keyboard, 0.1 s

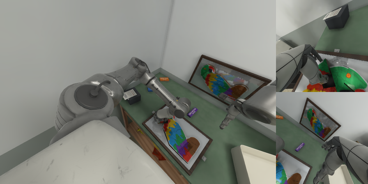R 402 414 226, 0 100 0, 77 0 64, 104, tips 9 -10 133, 25 112 135, 7 113 135, -11 113 131. L 163 686 354, 5 100 -1, 100 -5 -4, 34, tips 13 -15 134, 16 -82 136, 7 -48 70, -11 -45 63. Base. Head 50 47. Camera 719, 0 73 68, 100 0 0

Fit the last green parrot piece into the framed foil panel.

L> r1 l3 z4 middle 0 0 3 ring 0 0 2
